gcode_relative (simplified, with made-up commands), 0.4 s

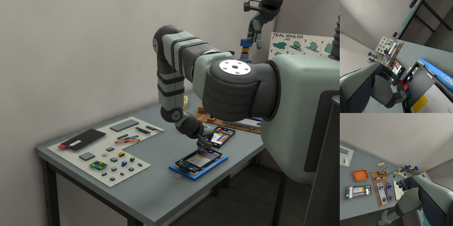R 562 12 402, 0 0 -100, 100 0 0, 81, tips 13 -10 103, 18 89 104, 3 90 105, -11 90 102. L 535 146 32, 30 -12 -95, -69 66 -30, 5, tips 15 -25 91, 16 -48 92, 6 -37 56, -8 -35 50. Base. Camera -569 402 618, 92 -10 -38, -9 -99 5

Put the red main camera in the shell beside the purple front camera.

T1 G91 G1 X-0.1 Y0.4 Z0.0
T2 G91 G1 X-0.1 Y0.5 Z-2.2 A-0.3 B1.1 C-0.5 S0.0
T2 M100 (index) -0.3 -0.2 1.0
T2 M100 (ring) 0.0 0.0 -0.9
